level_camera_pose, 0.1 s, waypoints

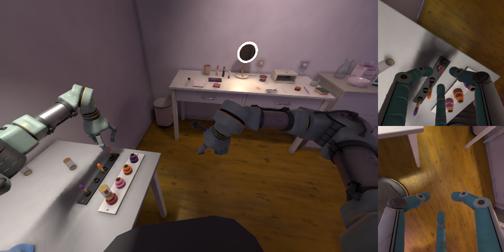R 82 436 392, -12 92 38, 83 -11 54, 49, tips 0 -33 146, 28 16 146, -28 17 146. L -386 487 466, 0 100 0, 62 0 79, 39, tips 0 28 146, 23 -14 146, -23 -14 146. Base. Camera 586, 0 64 77, 100 0 0
R521609348488592538583489554049t500500500i500500500m500500500 L404622366500600500562500579039t500500500i500500500m500500500 B500500500

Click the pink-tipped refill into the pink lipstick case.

R520609348488592538583489554049i501500500m499500500 L404623366500600501562499579032t500496500i497502500m503502500
